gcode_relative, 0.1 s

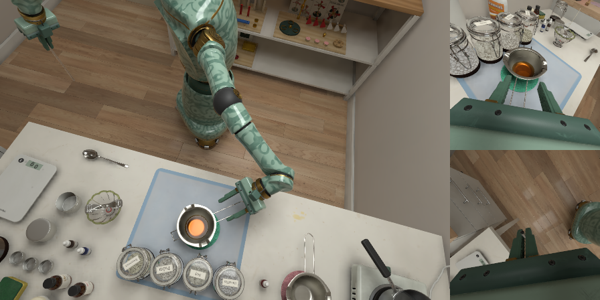R 675 -26 234, 16 -15 -98, -92 -37 -9, 5. L 377 795 111, 83 -9 -55, -10 -100 1, 55. Base. Camera 529 909 913, -29 -34 -89, -86 50 9

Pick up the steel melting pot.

T1 G91 G1 X0.0 Y0.0 Z0.0 A0.0 B0.0 C0.0 S0.0
T2 G91 G1 X3.5 Y0.8 Z-10.2
